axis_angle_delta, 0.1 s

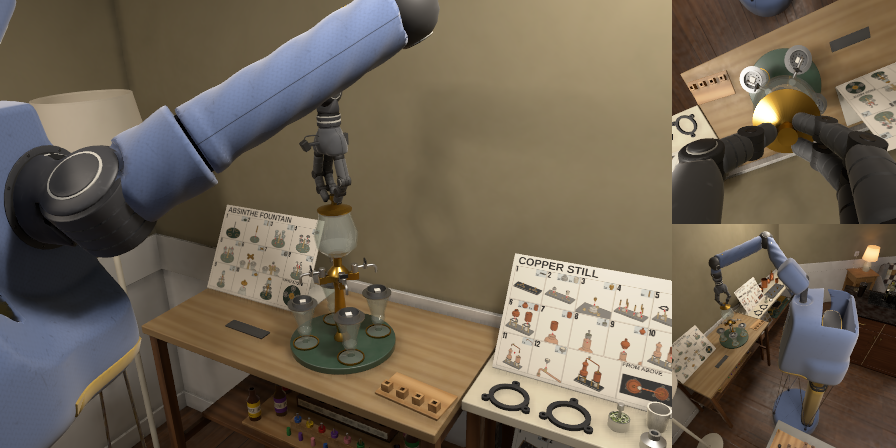R 756 -330 448, 1 0 -100, 62 79 0, 16, tips 0 -19 176, 15 18 177, -15 20 178. Base. Camera -539 -864 891, 87 36 -35, 36 -93 -6

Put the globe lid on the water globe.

position: 0.0 0.0 0.0; gripper: 3.3; thumb: 0.0 -1.3 0.0; index: 0.0 1.4 0.0; middle: 0.0 1.3 0.0
base: 0.0 0.0 0.0
